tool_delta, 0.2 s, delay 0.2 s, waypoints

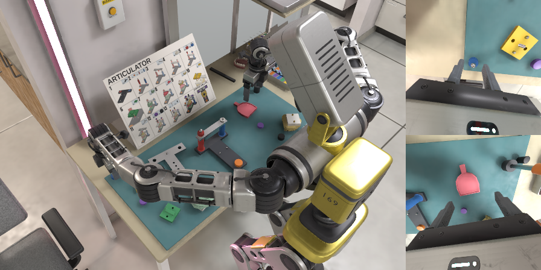R 198 1022 1077, 0 100 0, 62 0 79, 94. L -328 1094 739, 0 100 0, 58 0 -81, 42. Base. Camera 1138, 0 77 64, 100 1 0

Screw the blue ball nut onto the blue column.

R501501500 L500501516500500499500 B500500500
